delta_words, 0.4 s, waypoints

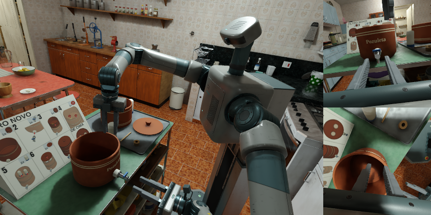R -184 494 674, -1 100 -1, 100 1 -9, 36. L -28 642 514, -91 -1 42, 42 0 91, 44. Base. Camera 1543, 5 46 89, 99 -10 0

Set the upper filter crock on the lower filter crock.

R left 50 away 120 ccw 34 L right 3 near 1 tipaway 0 B500500500
